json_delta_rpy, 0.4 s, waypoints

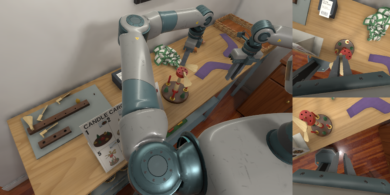R 497 -289 296, -1 0 -100, -4 -100 0, 19. L 635 -76 289, 1 4 -100, 83 -56 -2, 11. Base. Camera -1 299 885, 57 -17 -80, -18 -98 9

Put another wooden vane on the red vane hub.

{"right": {"position": {"x": 0.1, "y": -0.1, "z": -0.1}}, "left": {"position": {"x": -9.7, "y": -53.5, "z": -31.5}, "rotation": {"roll": -2.4, "pitch": 0.5, "yaw": 2.0}, "grip": 0.00}}
